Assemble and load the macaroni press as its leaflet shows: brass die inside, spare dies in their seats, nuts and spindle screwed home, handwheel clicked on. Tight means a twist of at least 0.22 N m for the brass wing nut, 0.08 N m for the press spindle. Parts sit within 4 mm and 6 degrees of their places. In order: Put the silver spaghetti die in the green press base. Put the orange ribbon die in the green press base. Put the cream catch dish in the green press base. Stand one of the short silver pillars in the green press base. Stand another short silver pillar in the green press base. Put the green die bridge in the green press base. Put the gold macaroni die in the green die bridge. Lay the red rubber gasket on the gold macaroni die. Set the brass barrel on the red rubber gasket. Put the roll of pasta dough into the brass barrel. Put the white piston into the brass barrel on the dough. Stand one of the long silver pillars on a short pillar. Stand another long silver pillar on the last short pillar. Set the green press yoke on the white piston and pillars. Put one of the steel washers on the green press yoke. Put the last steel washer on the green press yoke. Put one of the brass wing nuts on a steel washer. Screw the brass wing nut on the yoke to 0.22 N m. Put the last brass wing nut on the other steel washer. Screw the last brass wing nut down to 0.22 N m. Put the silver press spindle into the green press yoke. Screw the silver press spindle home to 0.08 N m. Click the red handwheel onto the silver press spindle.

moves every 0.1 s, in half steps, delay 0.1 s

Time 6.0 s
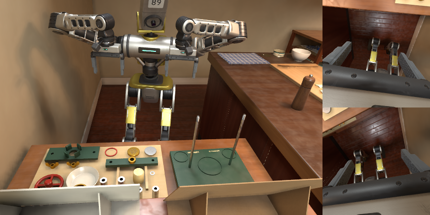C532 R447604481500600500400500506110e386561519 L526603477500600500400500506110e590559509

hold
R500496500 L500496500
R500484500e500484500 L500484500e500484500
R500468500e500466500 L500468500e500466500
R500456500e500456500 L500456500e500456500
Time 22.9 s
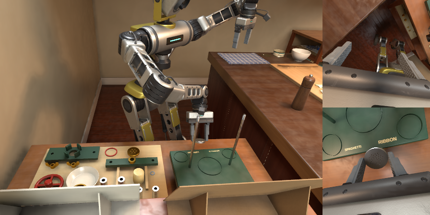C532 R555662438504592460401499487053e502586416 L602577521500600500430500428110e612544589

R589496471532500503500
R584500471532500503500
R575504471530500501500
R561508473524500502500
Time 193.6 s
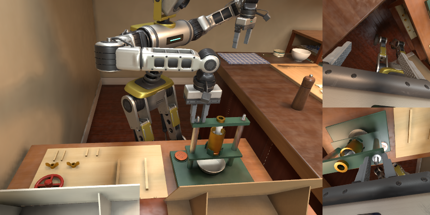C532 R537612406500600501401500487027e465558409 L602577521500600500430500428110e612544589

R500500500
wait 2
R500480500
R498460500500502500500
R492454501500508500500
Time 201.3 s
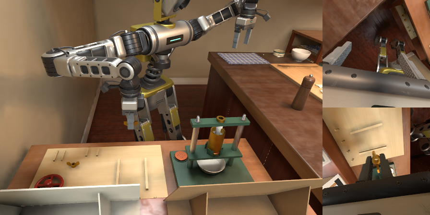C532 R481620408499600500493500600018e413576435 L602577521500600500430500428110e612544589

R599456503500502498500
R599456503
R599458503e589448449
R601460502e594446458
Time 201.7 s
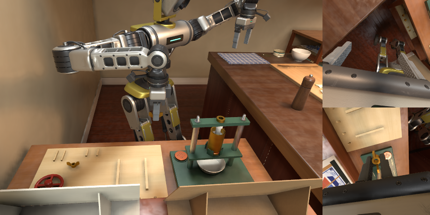C532 R503610409500600500494500600018e430566420 L602577521500600500430500428110e612544589

R601460502
R601462504500502500500
R603470504
R607478504
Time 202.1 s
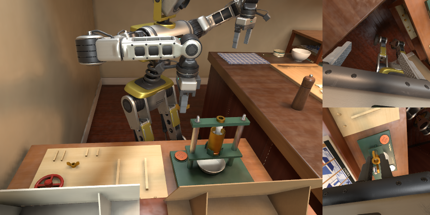C532 R525602409499600501495499600018e451555412 L602577521500600500430500429110e612544589

R607484504
R607492504498502498500
R609498505
R609504505e604490518
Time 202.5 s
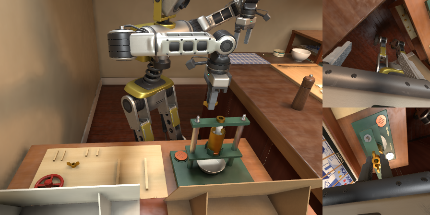C532 R549599410500600500496500600018e474550411 L602577521500600500430500428110e612544589

R607510504
R603512504498502498500
R587514503
R565514500
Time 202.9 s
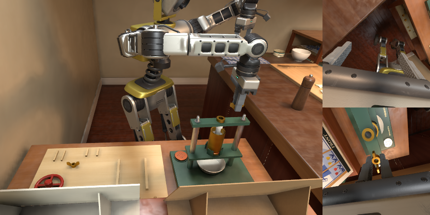C532 R574601412500600500497500600018e502550418 L602577521500600500430500428110e612544589

R535516499
R512518498500500500500
hold
hold
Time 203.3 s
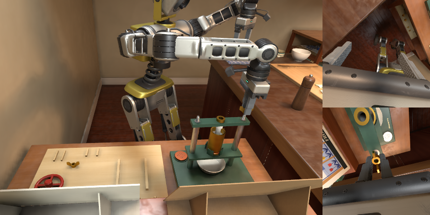C532 R579605412500600500497500600018e507552420 L602577521500600500430500429110e612544589

R500500500
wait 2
R498502500
R498506500500502500500
R498510500
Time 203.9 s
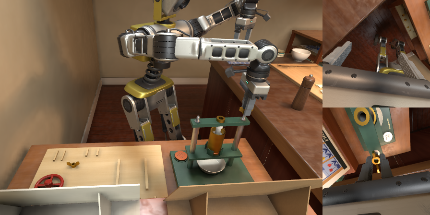C532 R579605412500600500498500600018e507552420 L602577521500600500430500428110e612544589

R500512500
R500508500
R500504500
hold
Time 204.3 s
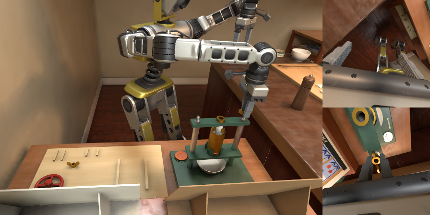C532 R579607412500600500498500600018e507553419 L602577521500600500430500428110e612544589

hold
R500506500
R500512500
R500512498
R500510498
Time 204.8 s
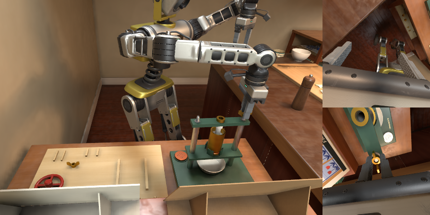C532 R579609412500600500498500600018e507554419 L602577521500600500430500428110e612544589

hold
hold
hold
hold
R498498498500546498500
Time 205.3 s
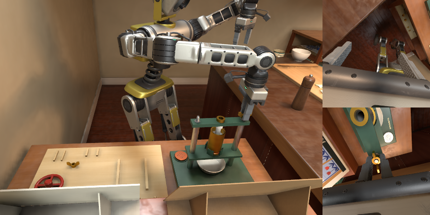C532 R579610412500600500498500600018e507554419 L602577521500600500430500428110e612544589

R498498498500594498500
R498498498500610500500
R498498500500610502500
R498498500500612500500e501486504
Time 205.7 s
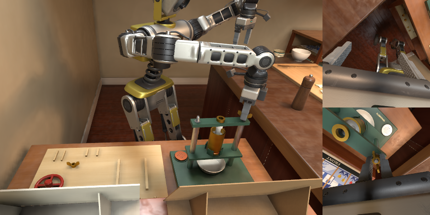C532 R579610412501600500559499581018e507554419 L602577521500600500430500428110e612544589

R498498500500612500500
R498498500502610500500
R498498500502602500500
R498498500500564500500
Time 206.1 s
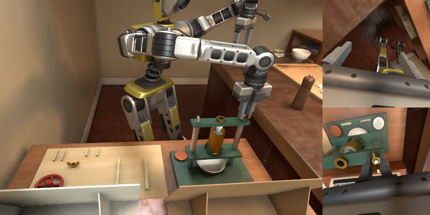C532 R579610412501600500599499511018e507551420 L602577521500600500430500429110e612544589

R498498500500524500500
hold
hold
R498498500500498500539
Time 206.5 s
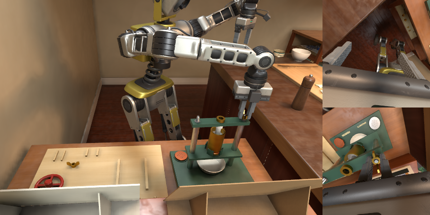C532 R579610412501600500600499491018e507551420 L602577521500600500430500428110e612544589

hold
R500500500
hold
R500498500
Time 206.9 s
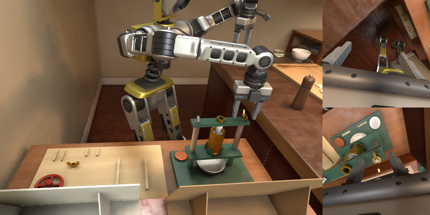C532 R579610411501600500600499492057e506551420 L602577520500600500430500429110e612544589

R490488502
R482480499
R478486482500494500500
R477496468500486502500
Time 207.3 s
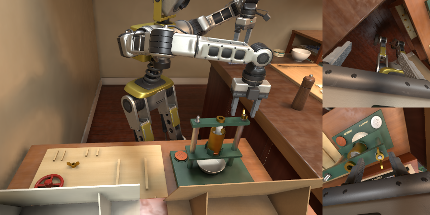C532 R576607411501600500600499492057e504549419 L602577521500600500430500429110e612544589

R470500469500484502500
R462502482500484500500
R462500500500484500500
R462500512500484500500e463488488
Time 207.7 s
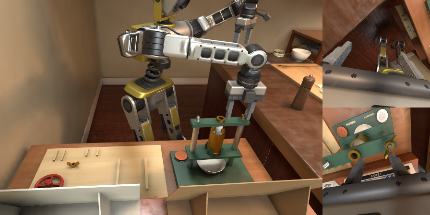C532 R569607406501600500600499504057e499550416 L602577521500600500430500428110e612544589

R474500526500482500500
R489500535500482500500
R508500538502482502500
R523500532502484502500
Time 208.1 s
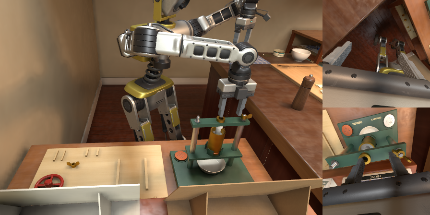C532 R565607411501600499599499517057e492548415 L602577520500600500430500429110e612544589

R537500520500484500500
R542500503500482500500
R543500486500482498500
R537502471500484498500
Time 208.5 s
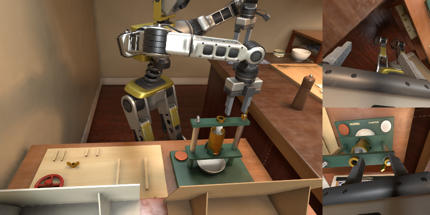C532 R573607414500600500595500530057e500548417 L602577520500600500430500428110e612544589

R521500459500484500500
R506500450500484498500
R489500454498484498500
R473502465498484500500
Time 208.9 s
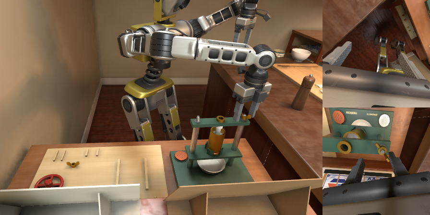C532 R576607405501600501591499542057e505551419 L602577521500600500430500428110e612544589

R464502482500484500500
R459500494500484500500
R464500511498484500500
R476500527500484500500
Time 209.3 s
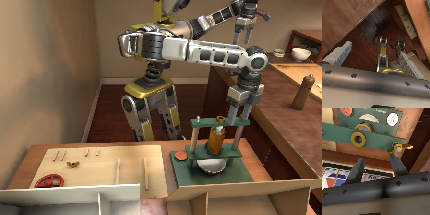C532 R569607402501600500585499553057e498551416 L602577520500600500430500429110e612544589

R492500537500482502500
R508500540500482502500
R525500532500482500500
R537500520502484500500
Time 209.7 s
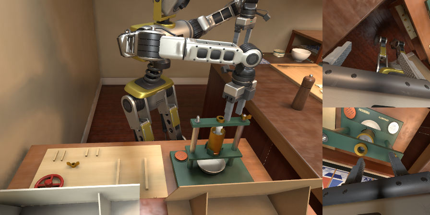C532 R568607409500600499577500563056e495550415 L602577520500600500430500428110e612544589

R543500507502484500500
R546500491500482498500
R537500473500482498500
R525502459500484500500
